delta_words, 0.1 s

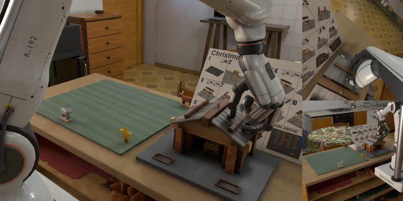R 250 349 692, -32 91 27, 73 42 -54, 30, tips 22 40 176, 33 91 178, 9 91 178, -14 58 87, -31 55 79. Base. Camera 502, 0 39 92, 100 -1 0

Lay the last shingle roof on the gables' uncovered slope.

R right 3 up 13 near 3 cw 1 close 3t500503501i501499501m500498501r500499507l501501505 B500500500
